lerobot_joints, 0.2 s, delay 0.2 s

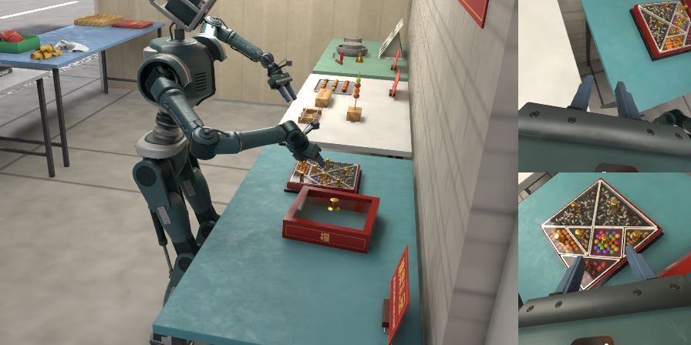R joints 57 40 -64 87 -96 50 -27, 571 -99 136, 34 62 -71, 88 -48 0, 66. L joints 51 111 -75 118 -55 25 -45, 384 436 202, 63 -33 -70, -46 -89 0, 36. Torso joints 456. Base. Camera 785 -1944 903, -20 89 -41, 97 23 3
{"right_j1.pos": 56.7, "right_j2.pos": 39.8, "right_j3.pos": -64.0, "right_j4.pos": 87.3, "right_j5.pos": -96.4, "right_j6.pos": 50.1, "right_j7.pos": -26.5, "right_grip.pos": 60, "left_j1.pos": 51.4, "left_j2.pos": 111.0, "left_j3.pos": -74.7, "left_j4.pos": 118.0, "left_j5.pos": -54.6, "left_j6.pos": 25.2, "left_j7.pos": -44.5, "left_grip.pos": 33, "t1.pos": 456.2, "forward.pos": 0.0, "left.pos": 0.0, "turn_left.pos": 0.0}

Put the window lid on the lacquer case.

{"right_j1.pos": 55.4, "right_j2.pos": 47.0, "right_j3.pos": -61.0, "right_j4.pos": 84.2, "right_j5.pos": -98.1, "right_j6.pos": 46.6, "right_j7.pos": -20.9, "right_grip.pos": 60, "left_j1.pos": 51.3, "left_j2.pos": 111.0, "left_j3.pos": -74.7, "left_j4.pos": 118.0, "left_j5.pos": -54.7, "left_j6.pos": 25.2, "left_j7.pos": -44.4, "left_grip.pos": 33, "t1.pos": 456.2, "forward.pos": 0.0, "left.pos": 0.0, "turn_left.pos": 0.0}
